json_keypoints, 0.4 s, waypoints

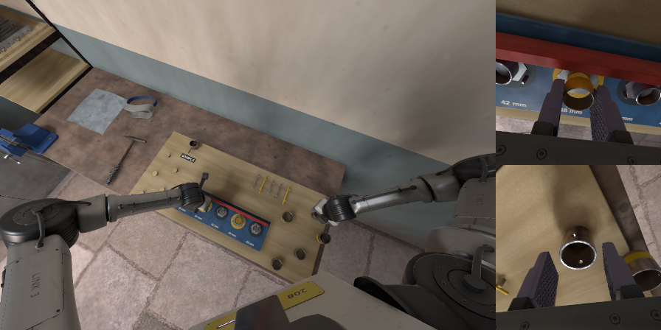R 176 -336 67, 0 0 -100, -91 -41 0, 52. L 384 132 72, 0 0 -100, -69 -73 0, 31. Base. Head -19 69. Camera 213 -18 829, 34 -12 -93, -33 -95 0
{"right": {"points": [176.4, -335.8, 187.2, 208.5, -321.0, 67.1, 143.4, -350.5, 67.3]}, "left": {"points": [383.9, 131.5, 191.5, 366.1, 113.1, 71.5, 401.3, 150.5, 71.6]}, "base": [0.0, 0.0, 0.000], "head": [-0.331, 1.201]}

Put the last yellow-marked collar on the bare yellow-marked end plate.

{"right": {"points": [177.0, -334.6, 182.3, 209.0, -319.9, 62.2, 143.9, -349.4, 62.5]}, "left": {"points": [384.0, 131.4, 187.7, 376.9, 124.5, 67.7, 390.8, 138.9, 67.7]}, "base": [0.1, 0.0, 0.000]}
